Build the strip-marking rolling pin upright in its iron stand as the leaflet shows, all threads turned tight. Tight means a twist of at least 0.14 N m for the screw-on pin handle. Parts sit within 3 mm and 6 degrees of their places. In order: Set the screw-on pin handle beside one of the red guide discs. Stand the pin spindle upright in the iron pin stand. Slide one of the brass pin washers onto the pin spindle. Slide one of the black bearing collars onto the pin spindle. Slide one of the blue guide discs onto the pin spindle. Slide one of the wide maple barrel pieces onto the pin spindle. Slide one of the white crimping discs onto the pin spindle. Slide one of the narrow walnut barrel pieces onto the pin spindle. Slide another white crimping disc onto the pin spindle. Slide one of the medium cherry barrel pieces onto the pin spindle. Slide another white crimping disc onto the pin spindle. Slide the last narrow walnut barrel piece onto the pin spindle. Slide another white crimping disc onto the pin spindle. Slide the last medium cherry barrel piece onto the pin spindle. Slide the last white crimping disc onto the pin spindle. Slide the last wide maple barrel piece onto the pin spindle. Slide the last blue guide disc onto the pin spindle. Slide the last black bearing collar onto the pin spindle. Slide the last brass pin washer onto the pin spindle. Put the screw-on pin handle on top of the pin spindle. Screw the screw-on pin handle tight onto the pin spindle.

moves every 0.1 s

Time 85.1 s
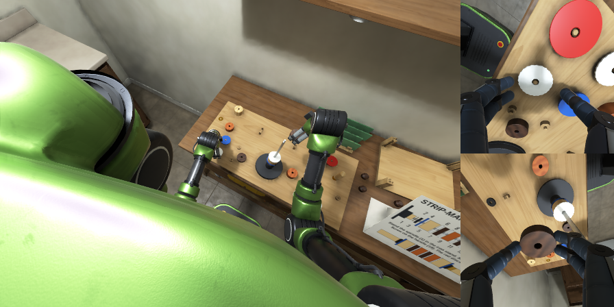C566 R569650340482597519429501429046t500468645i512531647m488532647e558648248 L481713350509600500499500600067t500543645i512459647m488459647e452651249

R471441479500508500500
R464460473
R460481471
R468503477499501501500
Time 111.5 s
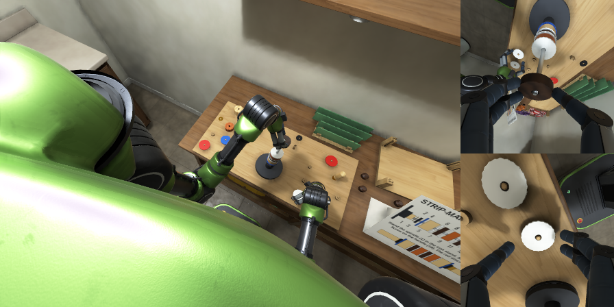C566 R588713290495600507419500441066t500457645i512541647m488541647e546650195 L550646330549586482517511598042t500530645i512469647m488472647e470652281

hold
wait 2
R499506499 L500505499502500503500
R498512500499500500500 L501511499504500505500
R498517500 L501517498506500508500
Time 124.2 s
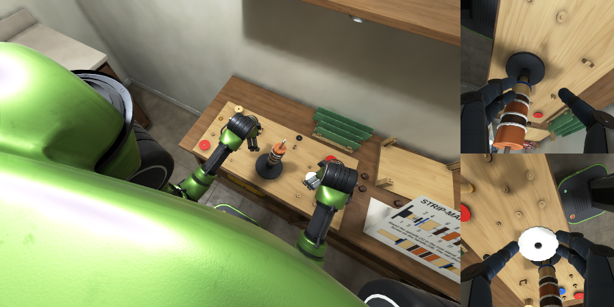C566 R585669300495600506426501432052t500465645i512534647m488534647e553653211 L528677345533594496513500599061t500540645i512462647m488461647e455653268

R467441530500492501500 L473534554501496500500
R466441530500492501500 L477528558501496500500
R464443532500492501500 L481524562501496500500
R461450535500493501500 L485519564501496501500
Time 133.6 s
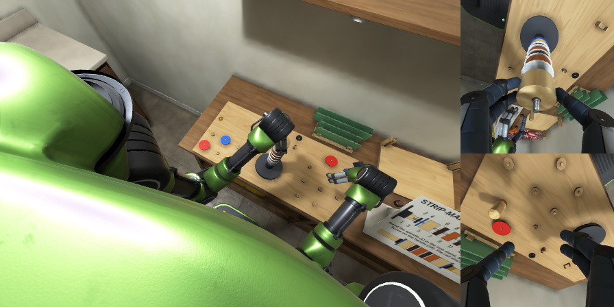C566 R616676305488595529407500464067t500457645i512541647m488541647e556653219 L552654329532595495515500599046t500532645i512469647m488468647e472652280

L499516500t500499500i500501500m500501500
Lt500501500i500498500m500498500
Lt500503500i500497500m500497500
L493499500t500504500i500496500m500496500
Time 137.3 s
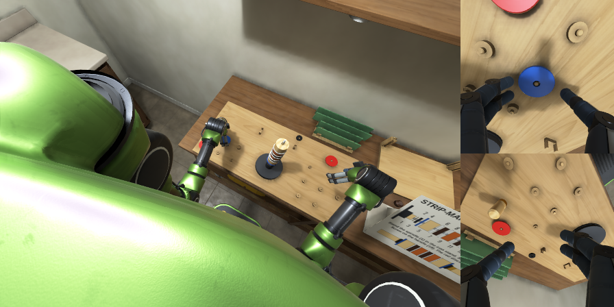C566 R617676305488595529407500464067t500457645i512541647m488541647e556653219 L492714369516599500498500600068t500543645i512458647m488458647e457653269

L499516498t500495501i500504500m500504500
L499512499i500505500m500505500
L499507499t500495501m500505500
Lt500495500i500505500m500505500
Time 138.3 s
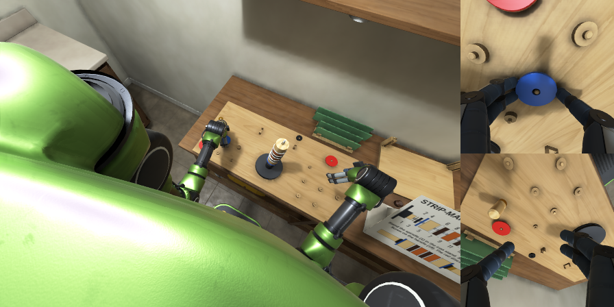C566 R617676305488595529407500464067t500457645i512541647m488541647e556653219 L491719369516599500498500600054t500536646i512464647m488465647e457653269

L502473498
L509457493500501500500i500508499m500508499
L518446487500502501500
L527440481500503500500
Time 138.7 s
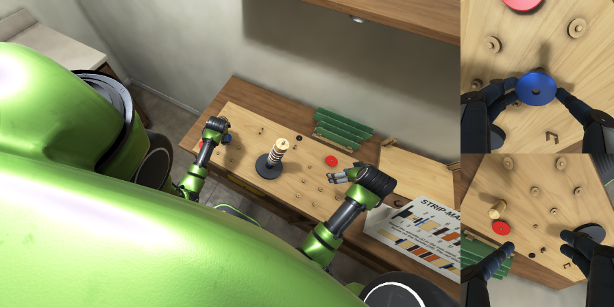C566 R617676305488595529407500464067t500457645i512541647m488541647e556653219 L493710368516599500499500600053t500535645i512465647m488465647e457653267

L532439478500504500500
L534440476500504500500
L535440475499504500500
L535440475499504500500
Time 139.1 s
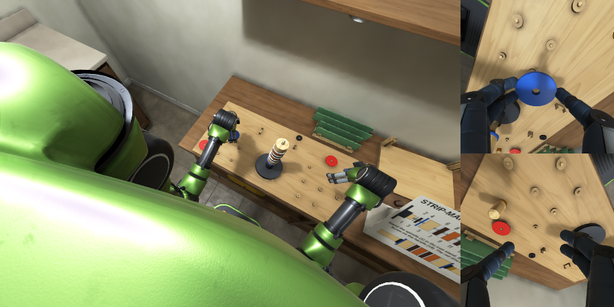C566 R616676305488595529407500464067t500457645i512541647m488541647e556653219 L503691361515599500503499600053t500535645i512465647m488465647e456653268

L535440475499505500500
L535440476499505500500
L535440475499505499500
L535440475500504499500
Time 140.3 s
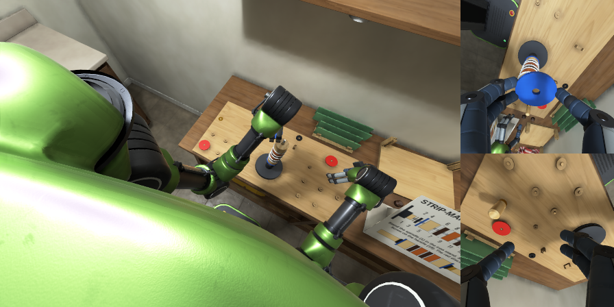C566 R616676305488595529407500464067t500457645i512541647m488541647e556653219 L544639334515599498515500599053t500535645i512465647m488465647e484648287

L529508479
L515509488
hold
hold
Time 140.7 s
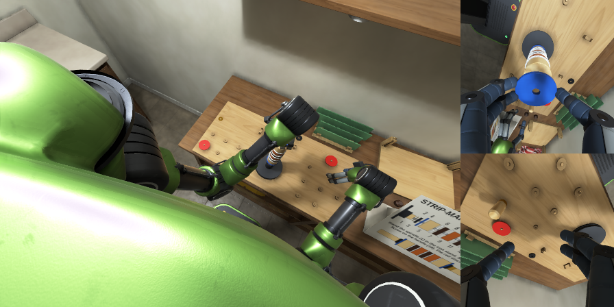C566 R616676305488595529407500464067t500457645i512541647m488541647e555653219 L552641329515599498515500599053t500535645i512465647m488465647e487648286

hold
hold
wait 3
L498499500
hold
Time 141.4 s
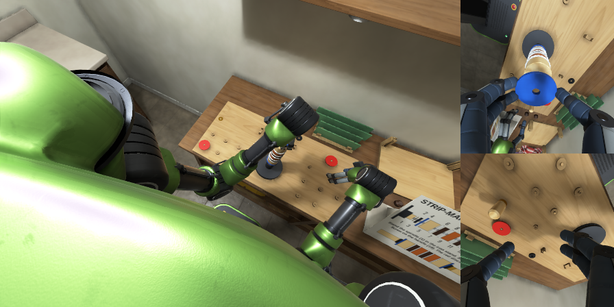C566 R616676305488595529407500464067t500457645i512541647m488541647e556653219 L552642329516599498515500599053t500535645i512465647m488465647e487648286

hold
hold
L498502500
L498505500
L498507500
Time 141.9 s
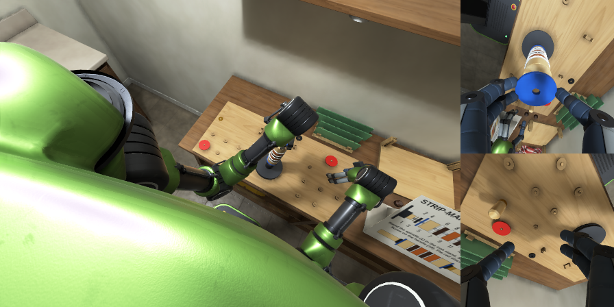C566 R616676305488595529407500464067t500457645i512541647m488541647e556653219 L552642329516599498515500599053t500535645i512465647m488465647e486648285

L499508499
L499510499
L499512499
L499514499
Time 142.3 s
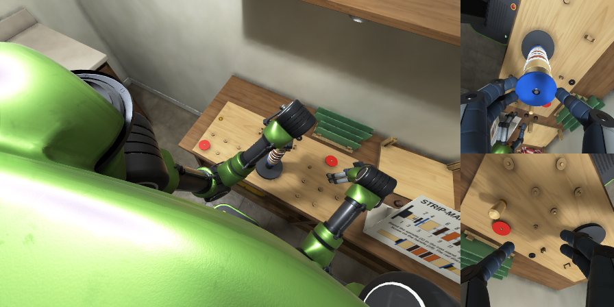C566 R616676305488595529407500464067t500457645i512541647m488541647e556653219 L552646329516599498515500599053t500535645i512465647m488465647e484649284

L499515499
L499514500
L498514500t500493499i500506499m500506499
L498510500t500498500i500502500m500502500
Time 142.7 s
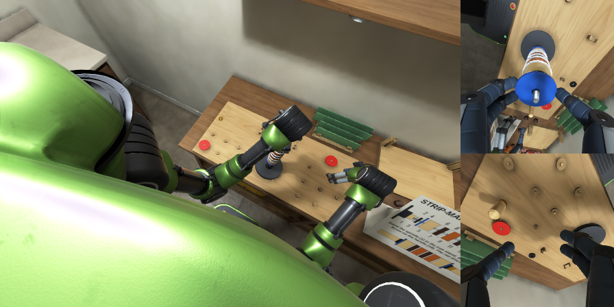C566 R616676305488595529407500464067t500457645i512541647m488541647e556653219 L552650330516599498515500599053t500535645i512465647m488465647e481650283

L499506499t500501500i500499500m500499500
Lt500502500i500498500m500498500
L497500499t500503500i500496500m500496500
L486499502t500504500i500495500m500496500
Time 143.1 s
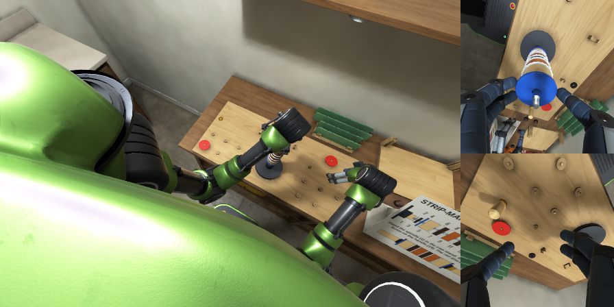C566 R616676305488595529407500464067t500457645i512541647m488541647e556653219 L552652329516599498515500599057t500537646i512463647m488463647e480650282

L472499505t500506500m500495500
L456506511500499501500m500496500
L446514516500497501500
L446530523500495502500
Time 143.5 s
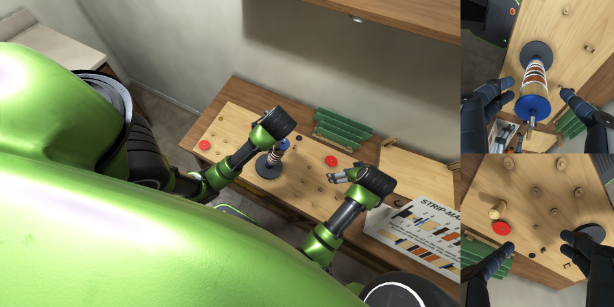C566 R616676305488595529407500464067t500457645i512541647m488541647e555653219 L543653332515599498515500599066t500542646i512459647m488459647e472652280

L452542527500493502500
L458551530500491503500
L462554532500490503500
L463553536500490503500
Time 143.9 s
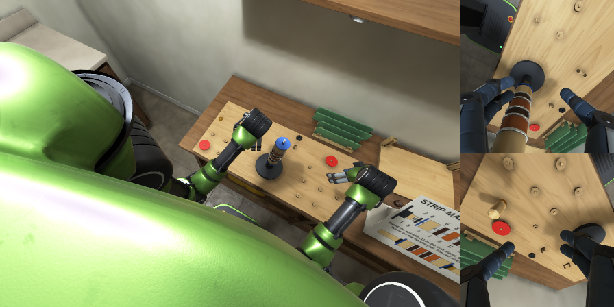C566 R617676305488595529407500464067t500457645i512541647m488541647e556653219 L526668342513599498505501600067t500543646i512459647m488458647e462653274

L463550540500490503500
L463545545501490503500
L463539549501490504500
L464533554501490504500
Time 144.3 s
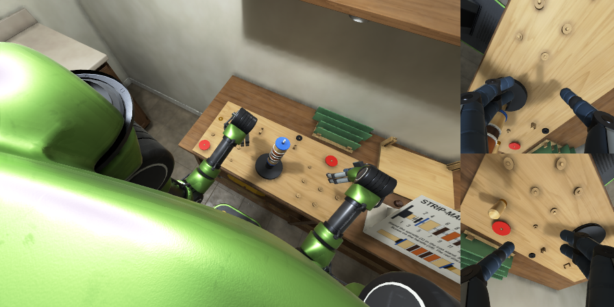C566 R617676305488595529407500464067t500457645i512541647m488541647e556653219 L514684356509600499494502600067t500543646i512459647m488458647e460653273

L464529557501490503500
L464526560501490503500
L465525561501490503500
L465524561500490503500
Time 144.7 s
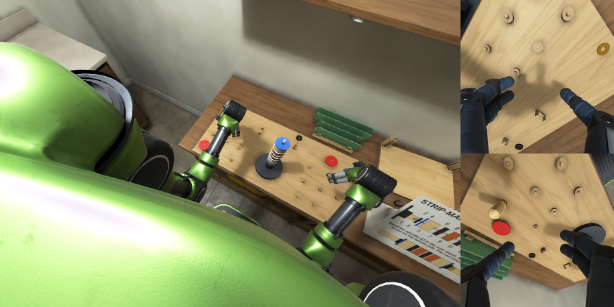C566 R616676305488595529407500464067t500457645i512541647m488541647e556653219 L502694374506600500483502599067t500543646i512459647m488458647e463653281

L465523561500490504500
L465523562501490504500
L466523561501490504500
L468525557501491503500
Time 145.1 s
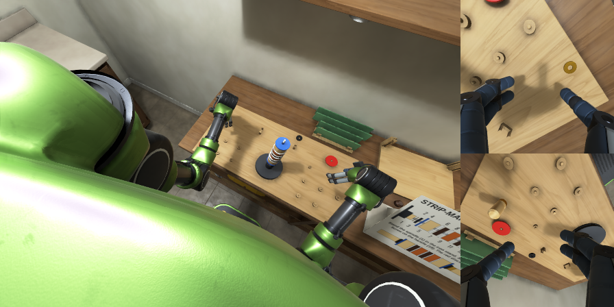C566 R616676305488595529407500464067t500457645i512541647m488541647e556653219 L491702394502600499472501596067t500543646i512459647m488458647e466650295

L471527550501492503500
L480529535
L489528519501497501500
L496520507
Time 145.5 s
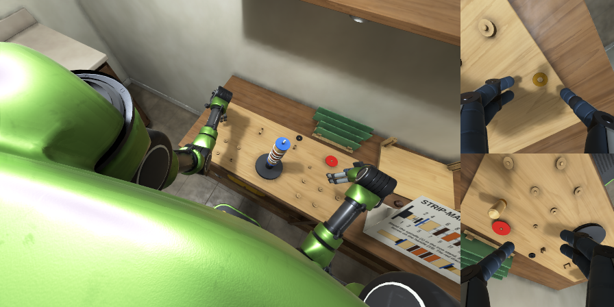C566 R616676305488595529407500464067t500457645i512541647m488541647e556653219 L483712407500600499465501594067t500543646i512459647m488458647e468646307

hold
L500503500
hold
hold
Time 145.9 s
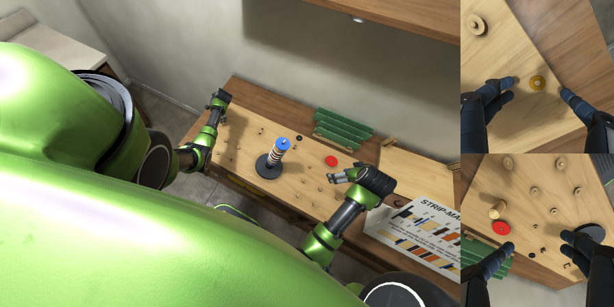C566 R616676305488595529407500464067t500457645i512541647m488541647e556653219 L483715407500600500465500594067t500543646i512459647m488458647e468645308

hold
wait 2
L501499499
R501500498 L501499499
hold
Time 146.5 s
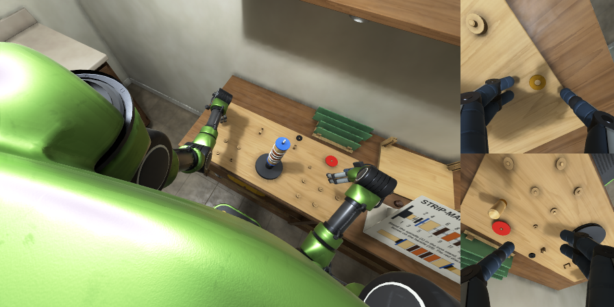C566 R617676305488595529407500464067t500457645i512541647m488541647e556653219 L483715408500600500465500594067t500543646i512459647m488458647e468645308

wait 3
Rt500498500i500502500m500502500
Rt500490502i500510502m500510502
Rt500481503i500521502m500521502
Rt500476501i500524501m500523501
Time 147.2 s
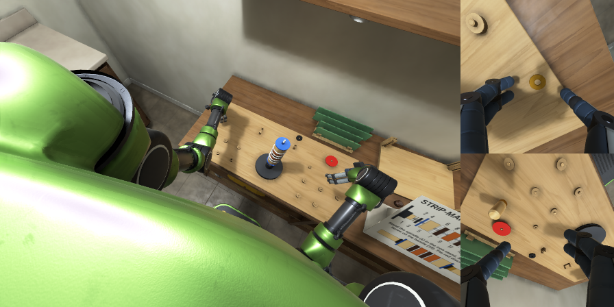C566 R617676304488595529407500464086t500448647i512551649m488551649e556653219 L483715408500600500465500594067t500543646i512459647m488458647e468645308

Rt500479499i500522498m500522498
Rt500485497i500514497m500514497
Rm500508498
Rt500497499i500503499
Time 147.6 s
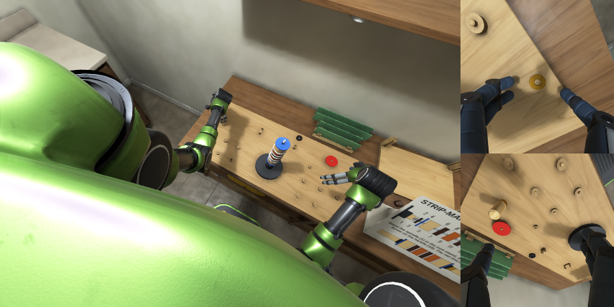C566 R617676304488595529407500464126t500427646i512572647m488572647e556653219 L483715408500600500465500594067t500543646i512459647m488458647e468645308

hold
R499500499 L500498499
R499504499e501505501 Le500504500
R499510499e501510501 Le500510499
R500515499e501516501 Le500517499
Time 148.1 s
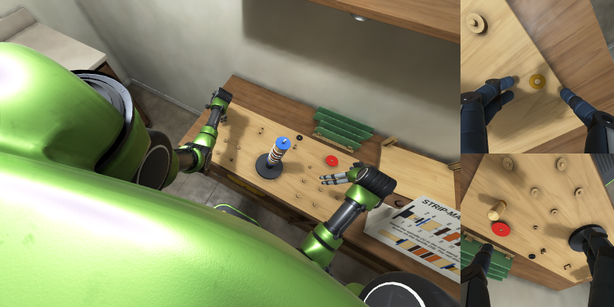C566 R617677305488595529407500464126t500425645i512574646m488574646e556653219 L483713408500600500465500594067t500543646i512459647m488458647e468645308

R500519499e501520501 Le500520499
R500520499e501521501 Le500522499
R500519499e501520501 Le500520500
R500515499e501517501 Le500517500
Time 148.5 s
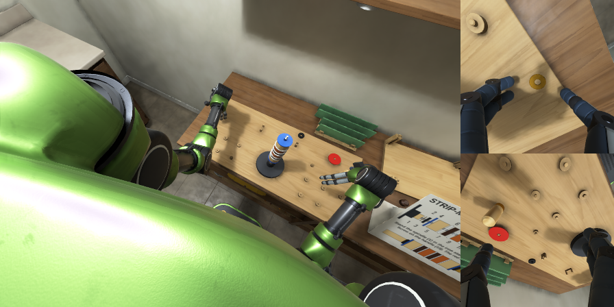C566 R617676304488595529407500464126t500425645i512574646m488574646e556653219 L483706408500600500465500594067t500543646i512459647m488458647e468645307

R500510499e501511501 L500500499
hold
hold
L499499499
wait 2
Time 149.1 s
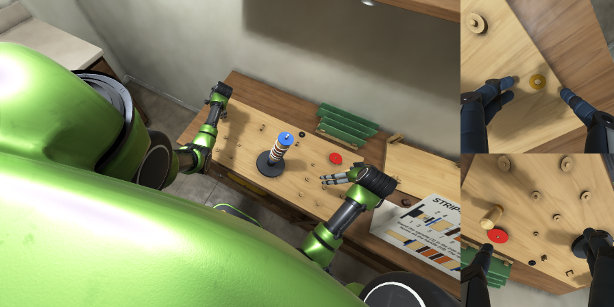C566 R617676305488595529407500464126t500425645i512574646m488574646e556653219 L483704408500600500465500594067t500543646i512459647m488458647e468646307

hold
R497504511499501499500t500504500i500495500m500495500
R494508525498501499500t500512500i500487500m500487500
R490514543497502499500t500512500i500488500m500488500
R488518556496502499500t500511500i500489500m500489500
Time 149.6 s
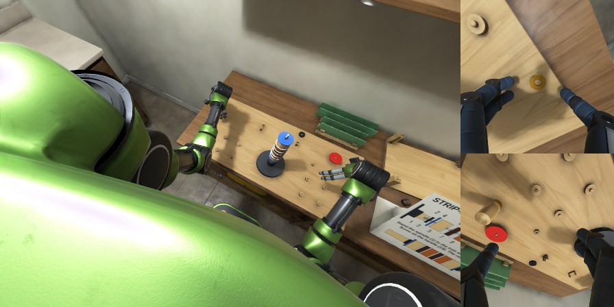C566 R615679311489596527406500465111t500435646i512563647m488563647e558653223 L483704408500600500465500594067t500543646i512459647m488458647e468646308

R487521564496502498500t500511500i500489500m500489500
R486522567496502498500t500511500i500488500m500488500
R485522567496503498500t500511500i500489500m500489500
R484522567496503498500t500511499i500488497m500488497
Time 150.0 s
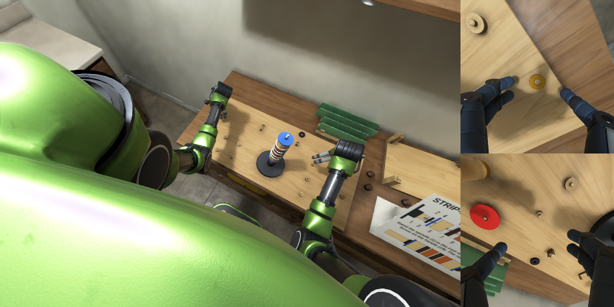C566 R611685329491597523406500467088t500446646i512551647m488551647e564651237 L483704407500600500465500594067t500543646i512459647m488458647e467646307

R485522567496503498500t500511495i500488492m500488492
R485522567496502498500t500511490i500487487m500487487 L500499499
R486522567496502498500t500513485i500488487m500488487
R486522566496502498500t500511488i500497493m500496493
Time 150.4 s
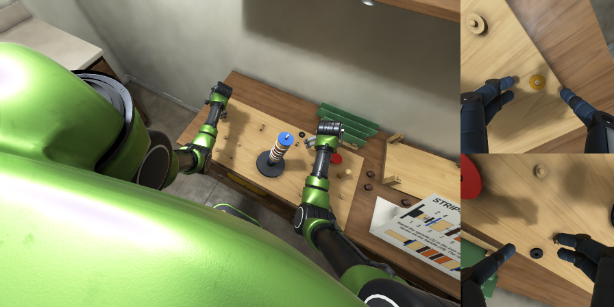C566 R606694354494598518405500470053t500463637i512533635m488533635e567644256 L483704407500600500465500594067t500543646i512459647m488458647e467646307

R487524561496502499500t500504493i500497496m500497496
R488527553497502499500t500503497i500498498m500498498
R491529535
R495529518499501499500t500502500
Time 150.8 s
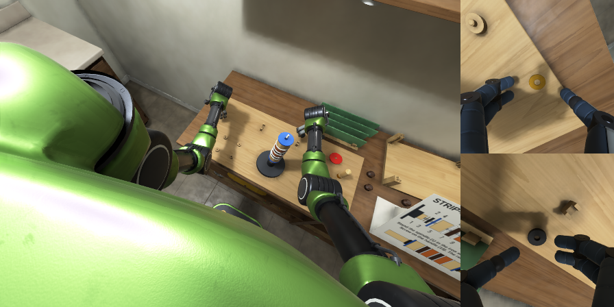C566 R602703372496599513404500472044t500469629i512530631m488530631e568631277 L483704407500600500465500594067t500543646i512459647m488458647e467646306

R498521505t500502500i500499500m500499500
R500511499t500501500
hold
hold
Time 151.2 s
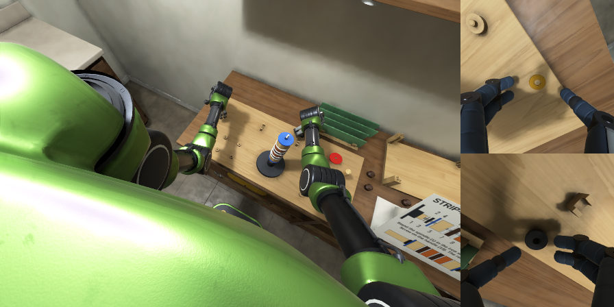C566 R601708374497599513404500473041t500470629i512529630m488529630e568627281 L483704407500600500465500594067t500543646i512459647m488458647e467646307

R500500498t500499500
hold
R500502498
R500507498501500501500
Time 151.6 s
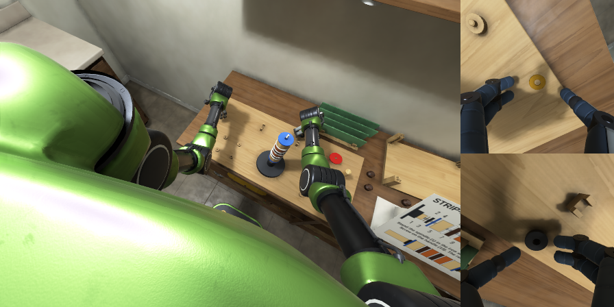C566 R601708374497599513404500473042t500470629i512529630m488529630e569627281 L483704407500600500465500594067t500543646i512459647m488458647e467646307

R500511497
R500512498
R500509498t500505500i500495500m500495500
R500505499
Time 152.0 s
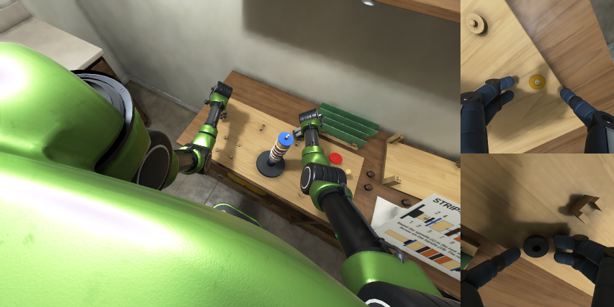C566 R601712374496599514404500473042t500470629i512529630m488529630e569626282 L483704407500600500465500594067t500543646i512459647m488458647e467646307

Rt500505500i500495500m500495500
Rt500505500i500495500m500495500
Rt500505500i500495500m500495500
Rt500505500i500495500m500495500
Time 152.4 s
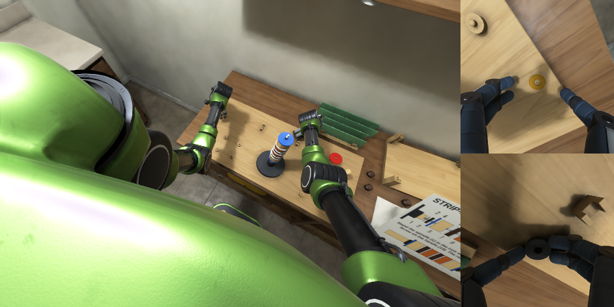C566 R601713374496599514404500473028t500477630i512522631m488522631e569625283 L483704407500600500465500594067t500543646i512459647m488458647e467646307

R500499498t500501500i500499500m500499500
Rt500502499i500499499m500498499
Rt500505497i500497498m500497498
Rt500506497i500496498m500496498
R500498498
R500496498i500495498m500495498
R500495498
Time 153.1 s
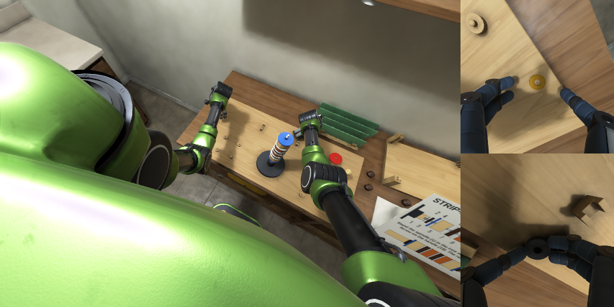C566 R601713374496599514404500473026t500478629i512521630m488522631e569625282 L483704407500600500465500594067t500543646i512459647m488458647e467646307

R500493498
R500494498t500504499
hold
hold
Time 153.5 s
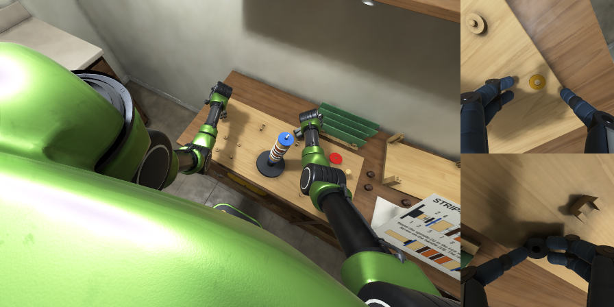C566 R601711374496599514404500473023t500480628i512520630m488520630e569626281 L483704407500600500465500594067t500543646i512459647m488458647e467646307

Rt500505498
hold
hold
hold
hold
R500498498
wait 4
R500496498 L500500499
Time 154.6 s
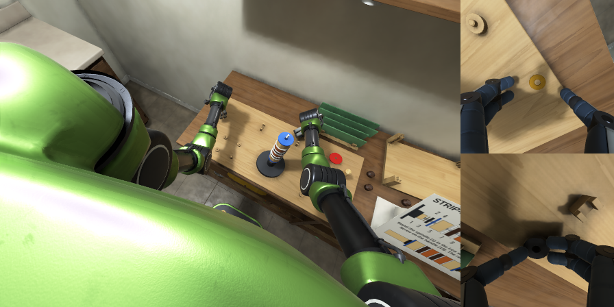C566 R601711374496599514404500473023t500480629i512520630m488520630e569627281 L483704407500600500465500594067t500543646i512459647m488458647e467646307

R500492498e501491503 Le501493502
R500487498e501485503 Le501487503
R500482498e501478504 Le501480503
R500479498e501475504 Le501477504
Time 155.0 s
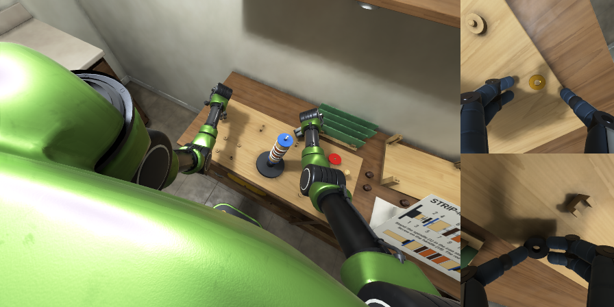C566 R601711374496599514404500473023t500480629i512520630m488520630e569626281 L483707407500600500465500594067t500543646i512459647m488458647e467645307

R500476498e501473504 Le502475504
R500475498e501472504 Le502473505
R500475498e501473503 Le502474505
R500478498e501475503 Le502476505
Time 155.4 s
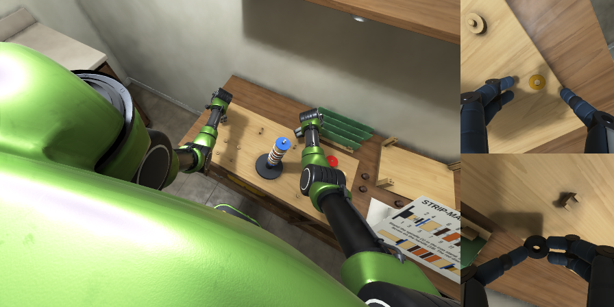C566 R601711374496599514404500473023t500480629i512520630m488520630e569626281 L483714407500600500465500594067t500543646i512459647m488458647e468644308

R500482498e501480503 L500498498e502481505
R500487498e501485503 Le502486504
L500498499
hold
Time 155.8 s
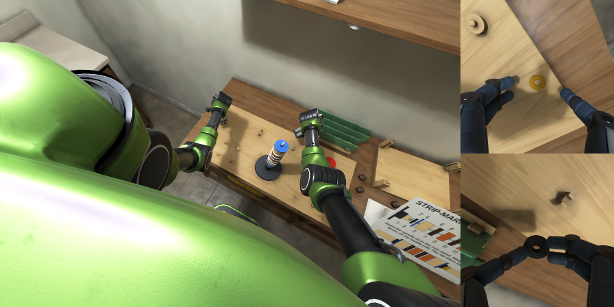C566 R601711374496599514404500473023t500480629i512520630m488520630e569627281 L483720407500600500465500594067t500543646i512459647m488458647e468645308

hold
hold
R500485498
R498471497500499500500
R490456490500496500500
